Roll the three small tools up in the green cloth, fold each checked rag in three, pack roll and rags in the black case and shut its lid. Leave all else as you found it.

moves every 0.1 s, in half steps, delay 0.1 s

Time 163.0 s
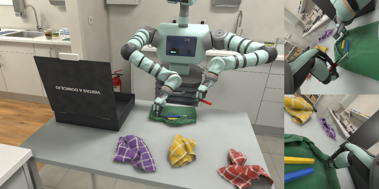C526 R518639490487598486432481429000t511534605i514542605m505536556e479571543 L573623496500600500569500572003t516473590i516452592m505462554e662569528

R492484500505490490500 L498498504
R490486497503490490500m500500498
R490486497503490490500m500501498
R492486500502490492500
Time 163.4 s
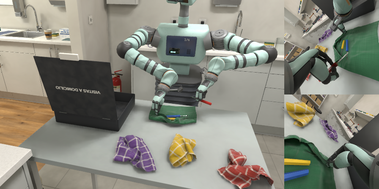C526 R517637489495599488437487424000t511534605i514542605m505537553e472569546 L573624496500600500569500572003t516473590i516452592m505462554e662569528

R494488500502492494500m500501499 L500496502
R494492500502494494500
R496494502500496496500
R498496502500498498500
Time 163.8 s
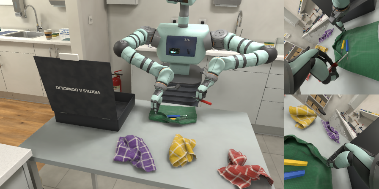C526 R516635489500599489440491420000t511534605i514542605m505538553e469568547 L573624496500600500569500572003t516473590i516452592m505462554e662569528

hold
R500496502
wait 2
R498496502498498498500 L496498502500498500500
R494496500498494494500 L494498502500496500500
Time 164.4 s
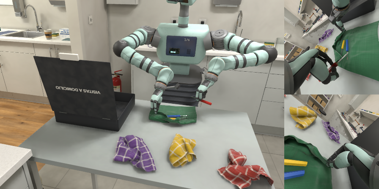C526 R516635488500599489440491420000t511534605i514542605m505538553e468568548 L573624496500600500569500572003t516473590i516452592m505462554e661569528

R492496496499492490500 L490498503500492500500
R490494493497490488500 L484498503500490500500
R486492491497486486500 L482498501500486500500
R486494491495484484500 L482498503500484500500
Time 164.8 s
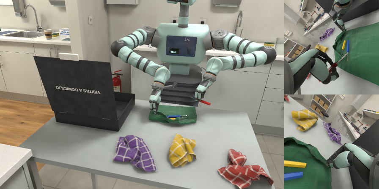C526 R515634487509599488446494416000t511534605i514542605m505538553e462568551 L571624496500600500564500577003t516473590i516452592m505462554e658571526

R486494491495484482500 L480498503498484500500
R487492489495482482500 L480498501498484500500
R487492489495482482500 L480500501500484500500
R487494489495484482500 L480500503500484500500
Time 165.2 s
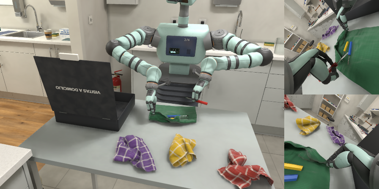C526 R512634484523596487457498410000t511534605i514542605m505538553e455569557 L566624496500600500554500584003t516473590i516452592m505462554e652572523

R487496489497484482500 L476502501500482500500
R489498489499484484500 L472502498500482500500
R488502491499486484500 L468502498498480500500
R490504491499488482500e494498506 L466504498498478500500
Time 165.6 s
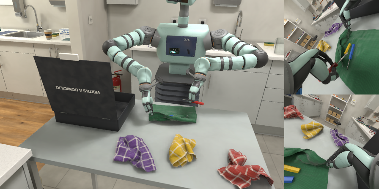C526 R510634481537592489468502405000t510534605i514542605m505538553e451570560 L560625495500600500541500591003t516473590i516452592m505462554e644574520

R493504490501490484500e498496500 L462506498500478500500e443502485
R494504492503488484500 L460506496500476500500
R494506492503488484500 L462506496500476500500
R492504492501490484500 L462506496500478500500
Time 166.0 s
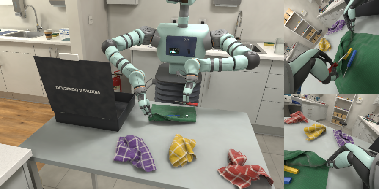C526 R508635479550587495478507403000t510534605i514542605m505538553e451569560 L552627494500600500524500597003t516473590i516452592m505462554e631575517

R494502494501490486500 L464506496498480500500
R496502496501492490500 L464510496498482502500
L466514494500484504500
R500498502 L468514494500486504500
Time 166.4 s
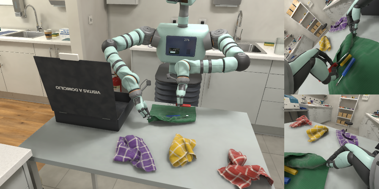C526 R507636477558582499485509402000t510535605i514542605m505538553e451570560 L543630493499600500509500600003t516473590i516452592m505462554e619578516

L468516494500488504500
L468516494500488504500
L472514494500490502500
L478510497500492502500
